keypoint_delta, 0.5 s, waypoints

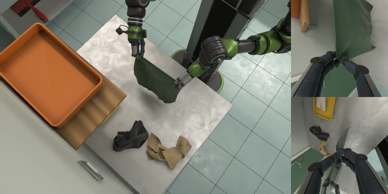R -35 1016 491, 9 91 -40, 29 36 89, 0, tips 0 -6 145, 12 2 146, -12 5 147. L 133 1017 348, -63 65 -43, 51 76 40, 0, tips 0 2 145, 12 -4 146, -12 -3 147. Base. Camera 2141, 0 96 28, 100 0 0

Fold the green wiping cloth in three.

R498513498498498495501501503t500524485i500480489m500479489 L498512497501504502497497498t500474484i500520489m500521488 B500500500
